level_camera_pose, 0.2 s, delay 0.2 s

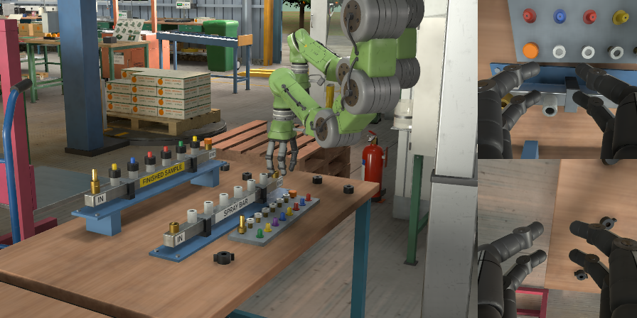R 209 430 2233, 0 100 0, -35 0 -94, 28, tips 18 -22 147, 18 21 147, -18 21 147, -18 -21 147. L 129 518 1857, 0 100 0, -47 0 -88, 38, tips 18 27 147, 18 -27 146, -18 -27 146, -18 27 146. Base. Camera 633, 0 26 97, 100 0 0
R552607808500600500465500406028t500500500i500500500m500500500r500500500 L532630714500600500453500412038t500500500i500500500m500500500r500500500 B500500500

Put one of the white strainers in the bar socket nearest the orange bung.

L532642713500600501453500412038
